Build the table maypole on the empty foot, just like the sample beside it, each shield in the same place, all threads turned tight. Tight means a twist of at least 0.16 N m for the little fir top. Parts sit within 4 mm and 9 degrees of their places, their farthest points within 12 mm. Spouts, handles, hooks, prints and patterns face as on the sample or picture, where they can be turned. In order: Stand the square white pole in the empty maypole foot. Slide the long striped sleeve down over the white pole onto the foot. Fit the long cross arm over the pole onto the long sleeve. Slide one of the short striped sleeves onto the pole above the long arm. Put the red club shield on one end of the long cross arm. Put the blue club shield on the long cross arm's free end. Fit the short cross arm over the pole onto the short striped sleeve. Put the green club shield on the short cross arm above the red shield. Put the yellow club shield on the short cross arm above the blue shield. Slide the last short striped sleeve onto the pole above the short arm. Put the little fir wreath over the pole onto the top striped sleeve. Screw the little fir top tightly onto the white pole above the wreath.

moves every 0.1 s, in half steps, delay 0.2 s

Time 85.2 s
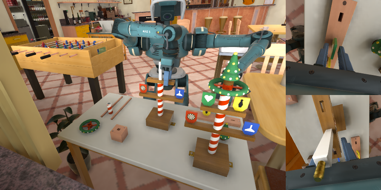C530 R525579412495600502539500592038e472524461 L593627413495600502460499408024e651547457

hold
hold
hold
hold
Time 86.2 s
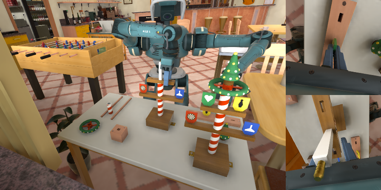C530 R525579412495600502539500592038e473524461 L593627413495600501460499408005e651547457

R533472492 L500498500
R520472512 L500484500
R503472536500498502500 L498468500
R486470564501498504500e460462521 L492450499
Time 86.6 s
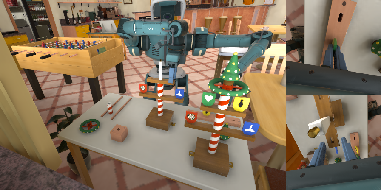C530 R532573410495600502539500592038e480523461 L593626413495600502460500408005e651547457

R475470584502500504500e445456527 L484438500
R461478588503500506500e433462531 L470428500
R446490584505498505500e429474531 L456420500500502500500
R429508572505498507500e423486530 L444418501
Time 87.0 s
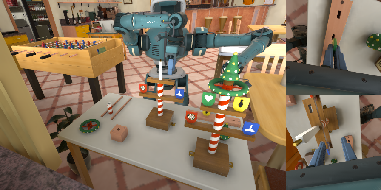C530 R528568425492600503538500592038e469515466 L591615413495600501461499408005e651543457

R415522561505498507500e419498531 L436416506
R407534548505498507500e419506531 L427422514
R404542537505496509500 L422430520
R405548527506496511500 L419436527e449454476
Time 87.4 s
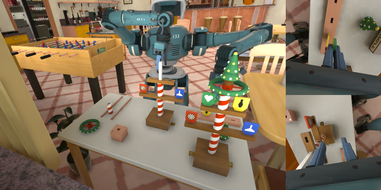C530 R513570439487599505537500593038e452514473 L579598414496600501460499408005e644535453

R404552521506496513503 L415442531e443454477
R405556514506496513500 L412446534e441458479
R406558508506496515500 L412448536e437462480
R407560502507494519500 L412450538e433462482
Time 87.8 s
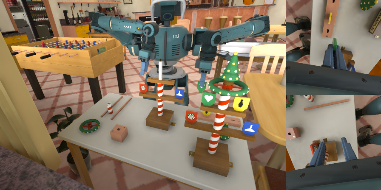C530 R493580445479597508534500594041e439519478 L562585420496600501460500408005e632525448

R409562496507494521500 L410454538e428462487
R412564491507494521500 L407454532e422464490
R412564487507494521503 L407454528e418468492
R414566487507494521500 L406454518e413472495
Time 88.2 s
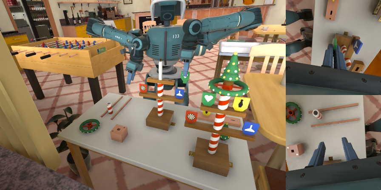C530 R473594445466593512531499595041e432525480 L543575428496600501460500408005e616517445

R416568487505494522500 L404458506e409480496
R422566486505492522500 L408464488e407488498
R428562487505494520500 L414472471e409498498
R449550493502496514500 L424484459e415508499
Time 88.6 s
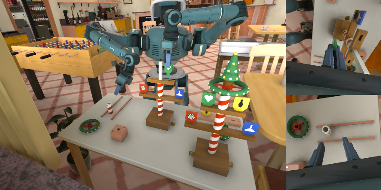C530 R455608442451586514527499596044e430532479 L523565431497600501460500408005e597513444

R471536496 L436494456e425514500
R490518497 L460506469e451514498
L480512482e475510497
L493510493
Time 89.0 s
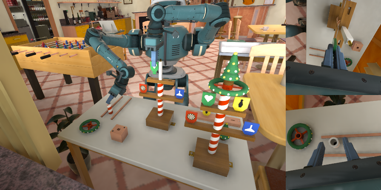C530 R445617440444582514524500597044e429536478 L508562423496600502460500408005e581515444

R500498502
hold
R500500500
hold
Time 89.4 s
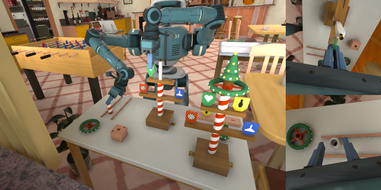C530 R445618440444582514524500597044e429536478 L506564422496600501460500408005e580516443

L502506498
L502512498
L502514498
L500514500
L498512500497500494500
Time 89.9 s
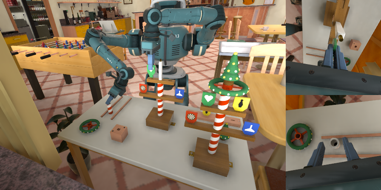C530 R445618440444582514524500597044e429536478 L506565421496600501460499408005e580516443

L496510502497500490500
L496512502494500489500
L498514500495500491500
L498510500
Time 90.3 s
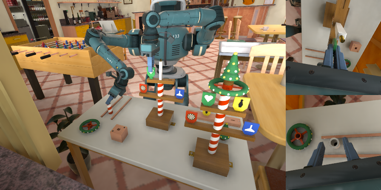C530 R445618440444582514524500597044e429536478 L506568422500600499460500408005e577516443

hold
hold
hold
L500508500500500498500
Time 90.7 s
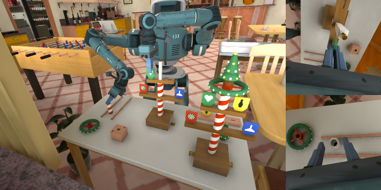C530 R446618440444582514524500597044e429536478 L506569422504600497460499408005e576516444

L500512500497500494500
L498516500497500494500
L498514500497500494500
L502510500502500500500
L504504498505500505500
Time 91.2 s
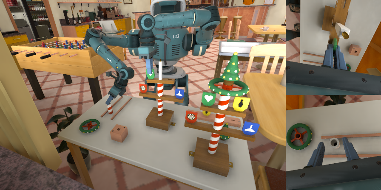C530 R445618440444582514524500597044e429536478 L505570422506600496460499408005e574517444

L506500497507500511500
L506496497508500515500
L504496498506500513500
L504496498503500510500
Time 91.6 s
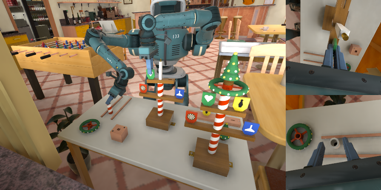C530 R445618440444582514524500597044e429536478 L506570422502600499460500408005e578517443

hold
hold
hold
L500498500500500502513
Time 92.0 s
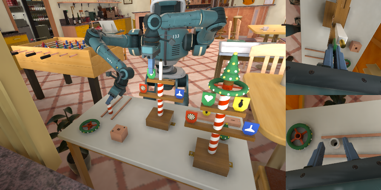C530 R446618440444582514524500597044e429536478 L506569421496600501460499408005e581518442

hold
L500500500
hold
hold
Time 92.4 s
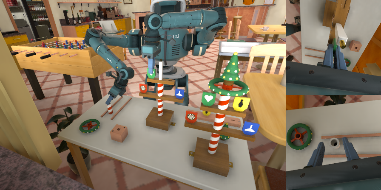C530 R446618440444582514524500597044e429536478 L506569421495600501460499408005e581518442

hold
L500492500
L502476500
L504466503
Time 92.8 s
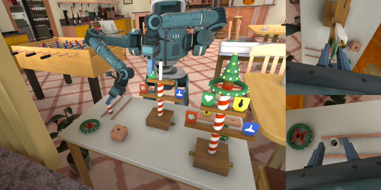C530 R445618440444582514524500597044e429536478 L506569421495600501460499408018e581518442

L509466507
L525472519500500498503
L545482535e552476509
L562496542e571480507
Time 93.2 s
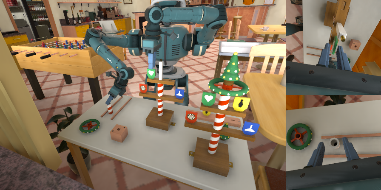C530 R445618440444582514524500597044e429536478 L509562423496600501460499408019e583515443

L569512535e579492504
L575530518502500500500e581506500
L583548501e584518497
L587558489e584528495
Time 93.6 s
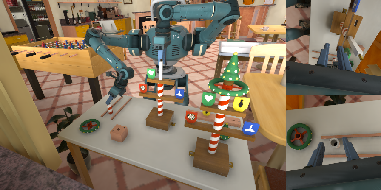C530 R445618440444582514524500597044e429536478 L523564430496600500460499408021e599512444

L584564479e578534496
L579566474e570536499
L579570470e567540501
L577568470e563540506
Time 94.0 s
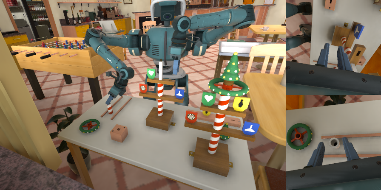C530 R445618440444582514524500597044e429536478 L541577426496600501460499408021e616519444

L577568470e560540508
L577570472500498500500e558542511
L578574476e558542515
L575574484500500500503e553540517
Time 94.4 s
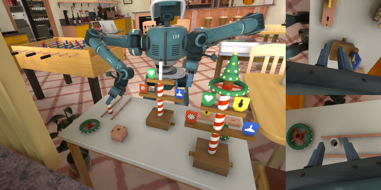C530 R445618440444582514524500597044e429536478 L557592420495600501460500408021e630528445

L574576494
L569576503
L564578508
L548568510
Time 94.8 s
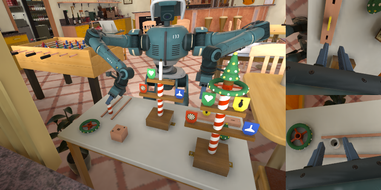C530 R445618440444582514524500597044e429536478 L572608418495600502460500408024e641537450

L525552507
L510532503
hold
hold
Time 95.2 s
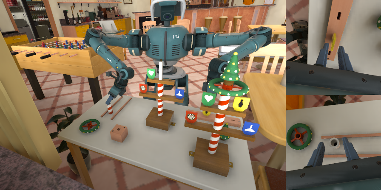C530 R445618440444582514524500597044e429536478 L579619419495600502460499408024e645542452

hold
L498514500
L498530502
L498536502e491506491
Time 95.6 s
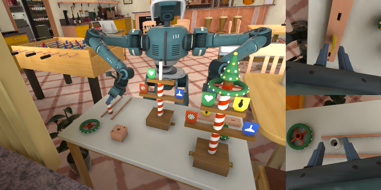C530 R445618440444582514524500597044e429536478 L579620419495600501460499408024e645543452

L498532500
L500518500
hold
L500500500
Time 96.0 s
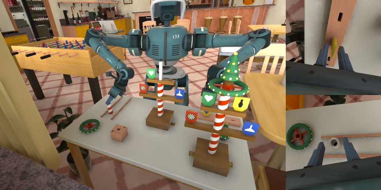C530 R445618440444582514524500597044e429536478 L579627419495600502460500408024e644544450

L498500500500500500476
hold
hold
hold
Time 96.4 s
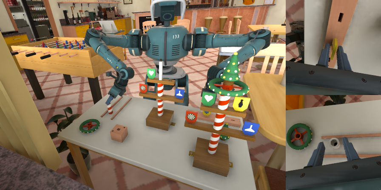C530 R446618440444582514524500597044e429536478 L579627420495600502460500408009e644544450

hold
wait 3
L500484500
L500466498
L492450497
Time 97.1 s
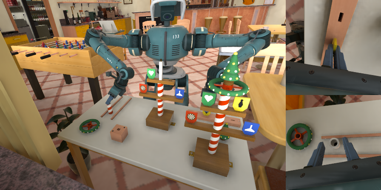C530 R445618440444582514524500597044e429536478 L579627420495600502460500408005e644544451

L481442496
L461432491
L444424487
L434418488e448456474
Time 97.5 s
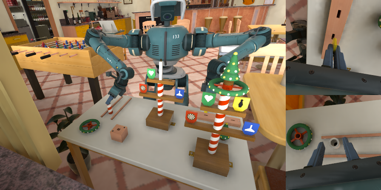C530 R446618440444582514524500597044e429536478 L576616419495600502460499408005e642540450

L432416493e447452479
L431414497
L430414501
L432414503
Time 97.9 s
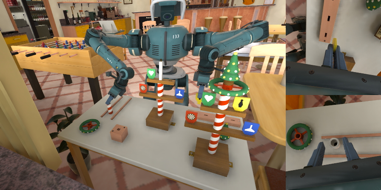C530 R446618440444582514524500597044e429536478 L562598417496600502460500408005e632530445

L432412505
L432414505e439456496
L432414501e433456499
L431420493e429464497
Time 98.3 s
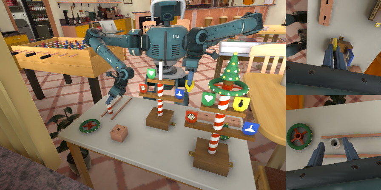C530 R446618440444582514524500597044e429536478 L548580418496600501460500408005e619522443

L432430487e425472496
L437452478500502500500e429484495
L448474472e437494494
L467498478
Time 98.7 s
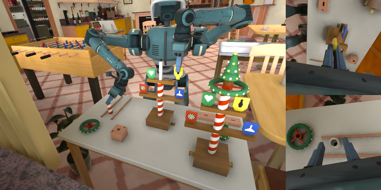C530 R446618440444582514524500597044e429536478 L533564416496600502460500408005e604515443

L484512488
L495512495
hold
hold
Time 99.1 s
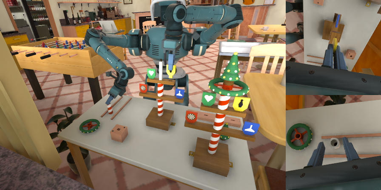C530 R446618440444582514524500597044e429536478 L527564412496600502460500408005e598516442

hold
L500506500
L502512500
L502514498
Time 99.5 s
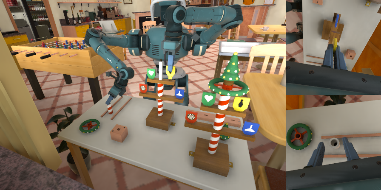C530 R446618440444582514524500597044e429536478 L527564412496600501460500408005e598516441

L502514498500498502500
L502512498503498508500
L504510499504500512500
L504510499504500512500
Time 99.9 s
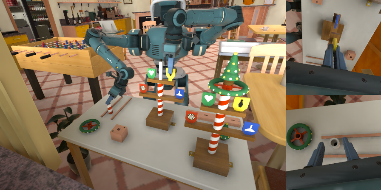C530 R445618440444582514524500597044e429536478 L527567412494600502461500408005e600518441

L502512500503500508500
L502510500
hold
hold
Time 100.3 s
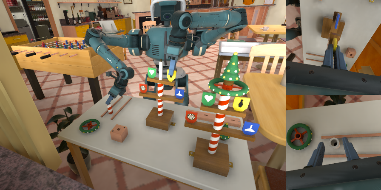C530 R446618440444582514524500597044e429536478 L528569412488599504460499408005e603520440

hold
L500506498502500502500
L500510498502500504500
L502514498503500506500
L502512500
